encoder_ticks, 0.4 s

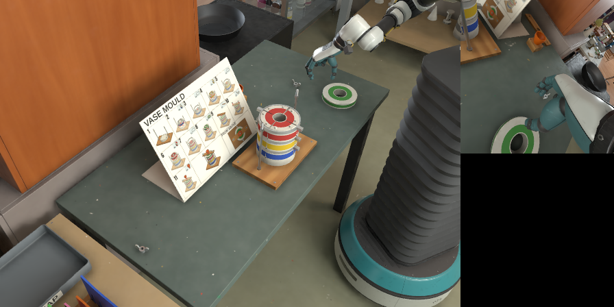R joints -28 49 128 14 -76 67, 315 -394 128, -8 7 -99, 81 -58 -11, 61, tips 15 9 125, 23 85 125, 6 84 125, -10 40 66, -21 39 60. Torso joints 444. Base. Camera 1175 745 1148, -27 -64 -72, -92 39 0
1734,2603,3505,2204,1184,2808,61,15,9,125,23,85,125,6,84,125,-10,40,66,-21,39,60,444,0,0,2048

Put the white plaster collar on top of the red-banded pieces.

1595,2624,3485,2132,1169,3119,61,15,9,125,23,85,125,6,84,125,-9,40,66,-21,39,60,444,0,0,2048
